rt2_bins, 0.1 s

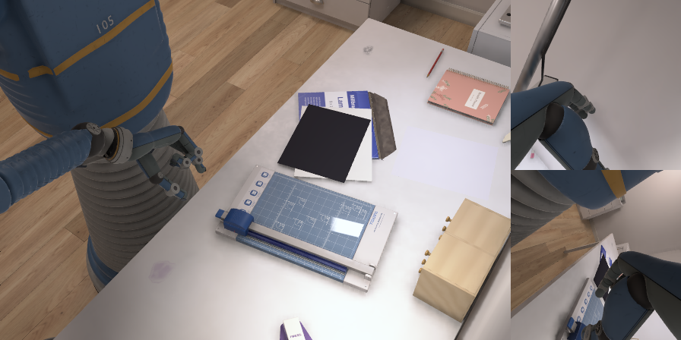R 400 -65 156, 60 11 -79, -19 98 0, 45, tips 26 26 198, 26 124 200, 11 70 120, -18 65 106. L 753 392 813, 65 -63 -42, -71 -70 -6, 154, tips 26 17 196, 37 -167 198, 7 -168 200, -22 -169 194. Camera 1138 -640 1275, -42 48 -77, 80 60 -6

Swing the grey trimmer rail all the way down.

0 129 129 128 128 128 128 179 128 128 128 128 128 128 128 128 128 128 128 128 128 128 128 128 128 128 0 128 128 128 128 128 128 128 128 128 128 128 128
